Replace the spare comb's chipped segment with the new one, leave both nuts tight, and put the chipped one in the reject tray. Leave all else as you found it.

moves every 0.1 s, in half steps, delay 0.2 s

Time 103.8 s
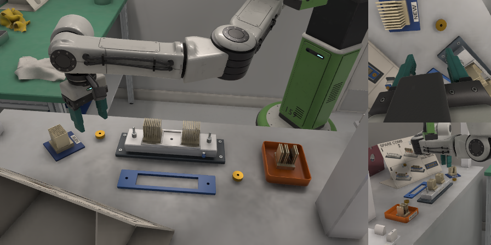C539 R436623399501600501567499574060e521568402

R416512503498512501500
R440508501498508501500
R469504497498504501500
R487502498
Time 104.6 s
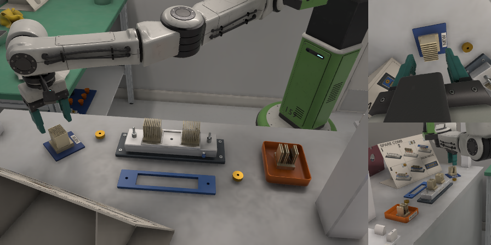C539 R419626400500600500573500568060e500566417

hold
R502510499500502500510
R502524499
R502546499
R500560500
R500560500
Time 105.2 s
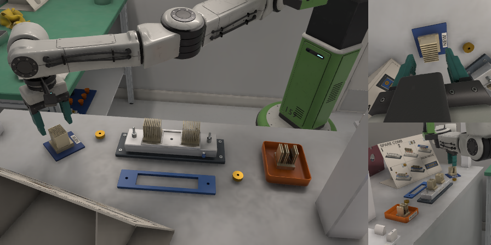C539 R420629399500600500574500568067e500569417

R500548500
R502532499
R500522500498500501500
R500510500
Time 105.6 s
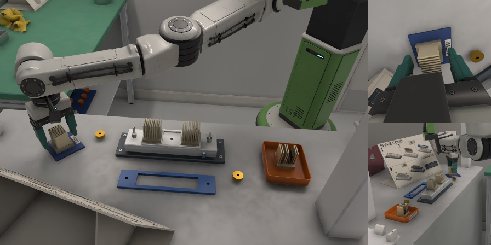C539 R420641399500600501574499568070e499574419

hold
hold
hold
hold
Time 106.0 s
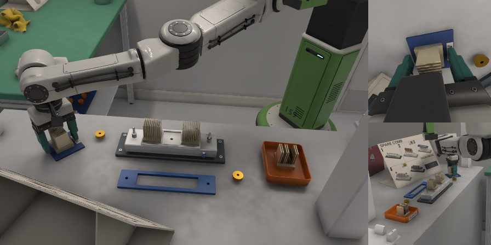C539 R420643399500600500574500568070e499575419

hold
hold
R500498500
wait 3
R500500500500500500460
R500500500500500500460
R501498502500500500460
R501498502500500500460
R500500500500500500460
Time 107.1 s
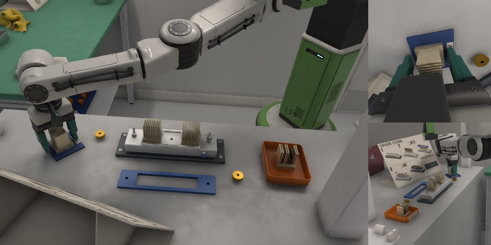C539 R420643399500600500574500568055e499575419

R500500500500500500460
R500500500500500500490
R500500500500500500490
R500492500500500500490
R500478500
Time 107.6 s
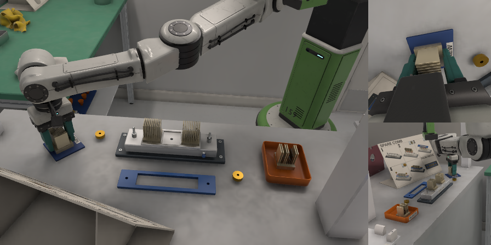C539 R420643399500600500574500568049e499575419

R510460499500496500500
R528446502500492500500
R554440502501484502500e565476437
R581442503503476500500
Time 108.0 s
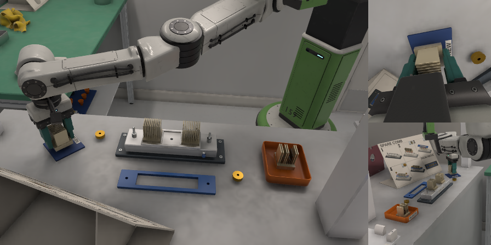C539 R422636399500600500572500570049e503572415

R601450501502470499500
R606454502502468499500
R608458503502468499500
R608460503502468499500
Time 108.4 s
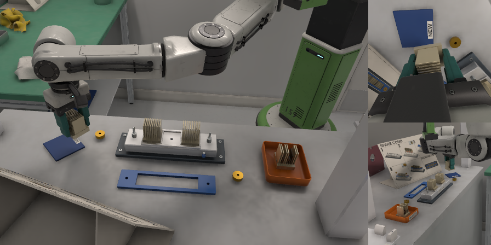C539 R438626400499600500559501581049e524570401

R610464504502466499500e602496466
R610468504502466499500e605492472
R612476502502466499500e603496479
R613484504502468499500e603502486
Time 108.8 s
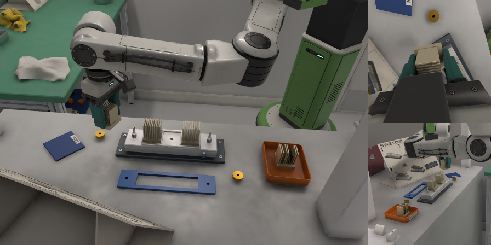C539 R460619400499600499538501592049e546569393

R610490504502468499500
R608494503502470499500
R589500503502474499500
R564500501502482499500
